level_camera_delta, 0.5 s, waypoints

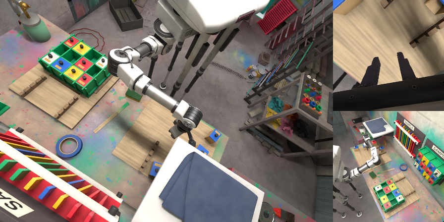R 219 731 172, 2 100 -5, -84 -1 -55, 36. Base. Camera 1753, 21 91 36, 97 -22 0

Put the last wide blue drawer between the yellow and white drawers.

R654512415505464504500 B500500500
